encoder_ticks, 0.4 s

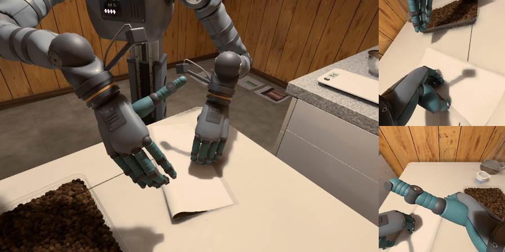R joints 70 6 -76 77 -110 56 -128, 445 174 883, -38 41 -83, 87 47 -17, 83, tips 123 8 35, 21 105 125, 4 107 125, -12 107 122, -29 104 102. L joints -18 35 12 131 41 -85 15, 311 245 782, -20 -12 -97, -98 8 19, 46, tips 15 -16 124, 20 -78 125, 4 -78 125, -13 -78 122, -28 -80 109. Torso joints 685. Camera 771 253 1192, -80 -6 -60, -12 99 6
2840,2118,1184,2923,796,2684,591,83,123,8,35,21,105,125,4,107,125,-12,107,122,-29,104,102,1843,2443,2182,3542,2512,1080,2213,46,15,-16,124,20,-78,125,4,-78,125,-13,-78,122,-28,-80,109,685

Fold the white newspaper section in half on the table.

2840,2117,1184,2922,797,2685,590,82,123,8,35,21,106,125,4,106,125,-13,107,122,-28,105,102,1922,2375,2101,3536,2356,1013,2385,51,15,-16,124,21,-77,125,4,-87,128,-13,-79,122,-28,-80,109,685
